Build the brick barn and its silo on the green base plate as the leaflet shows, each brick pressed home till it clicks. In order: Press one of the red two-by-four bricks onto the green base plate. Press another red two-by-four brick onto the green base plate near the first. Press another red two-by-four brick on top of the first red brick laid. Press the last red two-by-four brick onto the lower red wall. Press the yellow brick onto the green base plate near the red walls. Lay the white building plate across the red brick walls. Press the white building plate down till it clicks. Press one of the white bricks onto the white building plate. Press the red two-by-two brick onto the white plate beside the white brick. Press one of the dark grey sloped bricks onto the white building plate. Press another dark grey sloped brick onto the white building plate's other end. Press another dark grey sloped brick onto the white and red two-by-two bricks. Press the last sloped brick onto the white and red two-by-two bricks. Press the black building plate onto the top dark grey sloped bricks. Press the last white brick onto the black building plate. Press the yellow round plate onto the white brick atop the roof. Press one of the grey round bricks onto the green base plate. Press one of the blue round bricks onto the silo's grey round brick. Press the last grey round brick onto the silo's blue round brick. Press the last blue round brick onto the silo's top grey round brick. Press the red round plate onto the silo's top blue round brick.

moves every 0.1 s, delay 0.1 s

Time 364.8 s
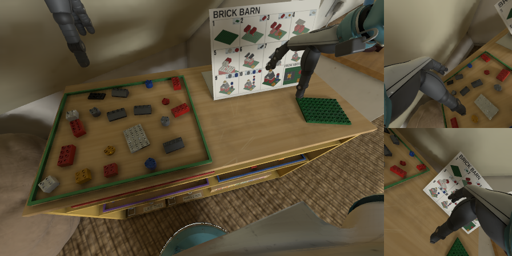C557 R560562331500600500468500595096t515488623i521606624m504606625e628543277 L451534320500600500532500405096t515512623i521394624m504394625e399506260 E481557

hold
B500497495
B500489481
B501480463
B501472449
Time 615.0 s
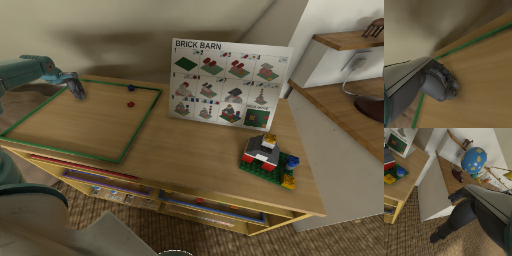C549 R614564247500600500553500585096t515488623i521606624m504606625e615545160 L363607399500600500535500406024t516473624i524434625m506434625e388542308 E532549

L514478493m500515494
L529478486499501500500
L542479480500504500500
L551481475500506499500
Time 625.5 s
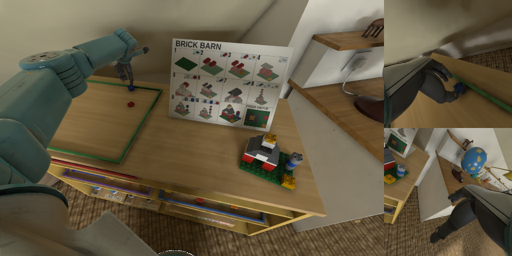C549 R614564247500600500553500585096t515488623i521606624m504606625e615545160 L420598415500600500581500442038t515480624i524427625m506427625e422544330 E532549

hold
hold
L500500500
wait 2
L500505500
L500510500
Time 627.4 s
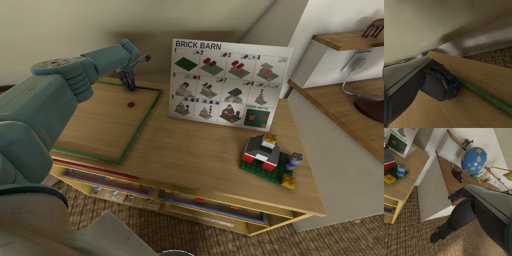C549 R614565247500600500553500585096t515488623i521606624m504606625e615545160 L420606416499600501581501442026t515475625i524433626m506434626e424548330 E532549

Lt502476492i498512496m499510495
Lt503469489i497516495m499514494
L501501499
L501493499t502472490i497517495m500515494
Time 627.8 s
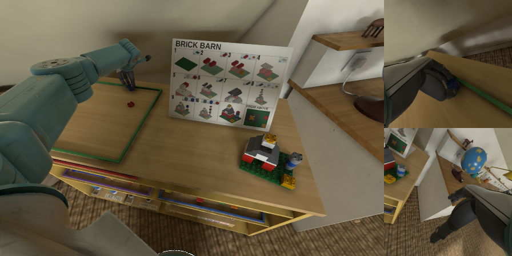C549 R614564247500600500553500585096t515488623i521606624m504606625e615545160 L420606416500600500581500442023t516472624i524433626m506434625e423548330 E532549

L502483498m500514494
L510477489500501500500e482486496
L519477478500503500500
L526480466500507500500
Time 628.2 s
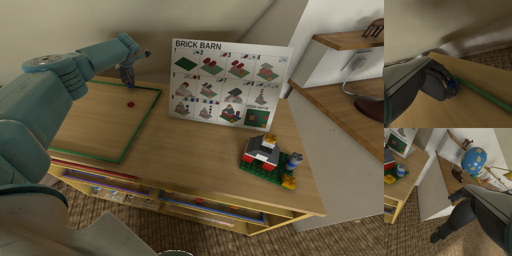C549 R614564247500600500553500585096t515488623i521606624m504606625e615545160 L423599412500600500581500441023t515473624i524434626m506435625e416543328 E532549

L531481458500511500500
L535482452499515500500
L538484450499518500500
L540485450499522499500
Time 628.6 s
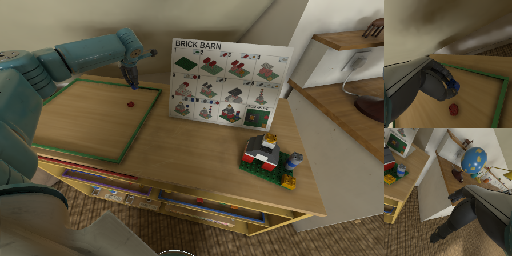C549 R614564247500600500553500585096t515488623i521606624m504606625e615545160 L437591394499600501569501427023t515473624i524434626m506435625e403541321 E532549

L541485450499525499500
L544486453498527500500e490493493
L547487456498529500500e497493498
L551487460499529500500
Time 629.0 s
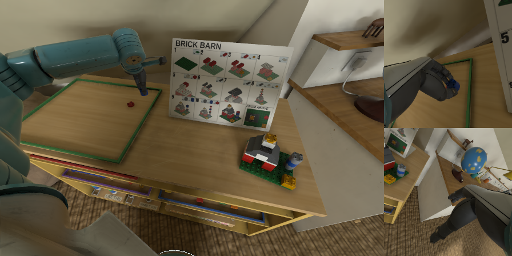C549 R614564247500600500553500585096t515488623i521606624m504606625e615545160 L455585374500600501538501407023t515473624i524434626m506435625e398538317 E532549

L554487463499529500500
L557487467499529499500
L558487471499527499500
L559487475500525500500e533495519
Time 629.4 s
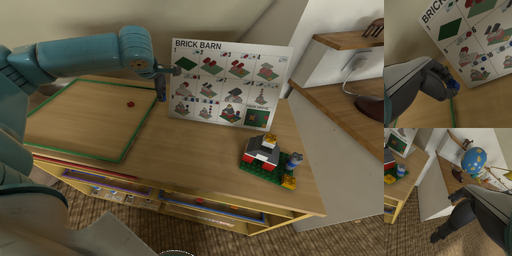C549 R614564247500600500553500585096t515488623i521606624m504606625e615545160 L478579359500600500496500400023t515473624i524434626m506435625e406538323 E532549

L561488478500522500500e539493520
L561489480499519499500e545494519
L562491481499516499500e549496517
L562490482500513500500e554495514
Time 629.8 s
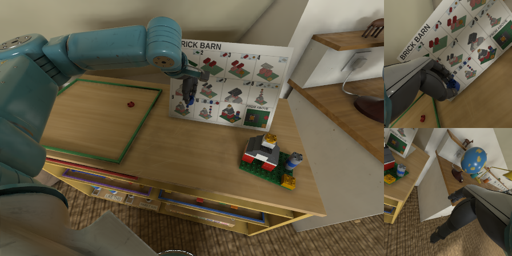C549 R614564247500600500553500585096t515488623i521606624m504606625e615545160 L504574350500600500466500406023t515473624i524434626m506435625e425536331 E532549

L562490481500511500500e557494510
L561492479500507499500e558494505
L561493478500505499500e560494500
L560494475e560495495
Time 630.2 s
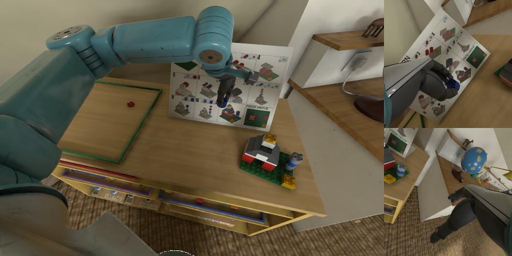C549 R614564247500600500553500585096t515488623i521606624m504606625e615545160 L530571341500600500453500412023t515473624i524434626m506435625e451533334 E532549

L558496472e561495489
L557499469500499499500e561494483
L555501465501498499500
L552506462501498499500
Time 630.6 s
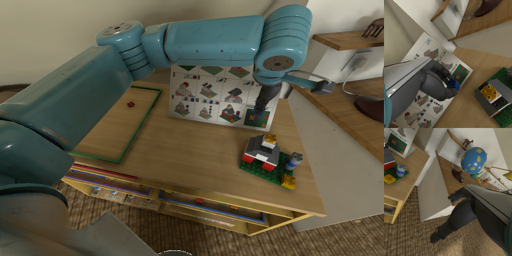C549 R614564247500600500553500585096t515488623i521606624m504606625e615545160 L555570329500600499453499412023t515473624i524434626m506435625e477531327 E532549

L549511460500498500500
L542520462
L534527467500499499500e535511473
L522531477
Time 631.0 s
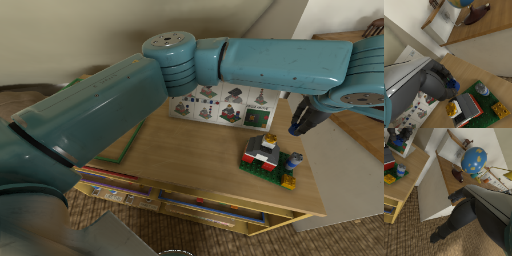C549 R614564247500600500553500585096t515488623i521606624m504606625e615545160 L575576313499600499455499411023t515473624i524434626m506435625e496534314 E532549

L512531487
L504526494
L501518498
L500510500
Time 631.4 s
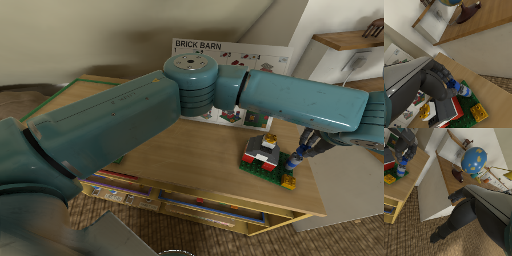C549 R614564247500600500553500585096t515488623i521606624m504606625e615545160 L580588308500600500455500411023t515473624i524434626m506435625e499540311 E532549

hold
hold
hold
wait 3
L499502499501501499500
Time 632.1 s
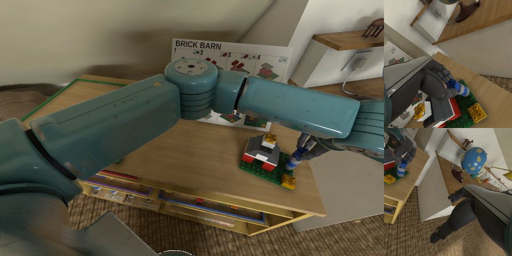C549 R614564247500600500553500585096t515488623i521606624m504606625e615545160 L580589308500600500455500411023t515473624i524434626m506435625e499541311 E532549

L499503499502501498500
L499504499t501471489i498516494m500513495
L500503500
L500502500
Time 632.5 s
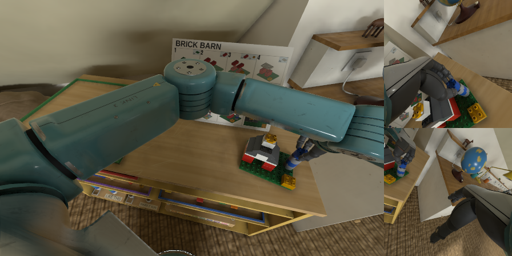C549 R614564247500600500553500585096t515488623i521606624m504606625e615545160 L579591308502600501455502411023t514473624i524434626m506435625e499542312 E532549

L500501501
hold
L501501500500501500500
L500504499
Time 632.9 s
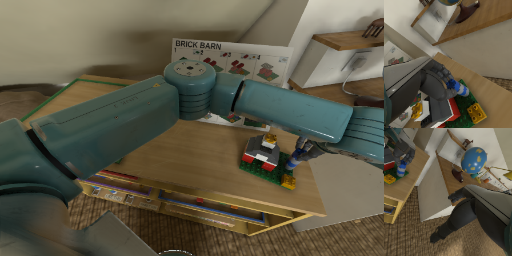C549 R614564247500600500553500585096t515488623i521606624m504606625e615545160 L579591308502600501454502411023t513473624i524434625m506435625e499542312 E532549

L500508499500500500500t504471490
L499511500
L499512499
L499511499
